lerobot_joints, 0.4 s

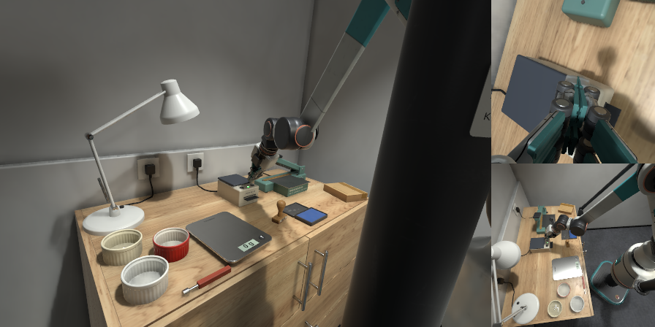R joints -24 41 146 1 54 65, 703 303 112, 52 25 -82, -51 -67 -53, 0. Torso joints 75. Camera -148 302 385, 97 5 -25, 6 -100 7
{"j1.pos": -24.0, "j2.pos": 40.9, "j3.pos": 145.7, "j4.pos": 1.1, "j5.pos": 54.4, "j6.pos": 65.4, "grip.pos": 0, "t1.pos": 74.5}

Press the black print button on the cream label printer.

{"j1.pos": -22.7, "j2.pos": 43.9, "j3.pos": 147.3, "j4.pos": 1.5, "j5.pos": 54.5, "j6.pos": 64.5, "grip.pos": 0, "t1.pos": 74.5}
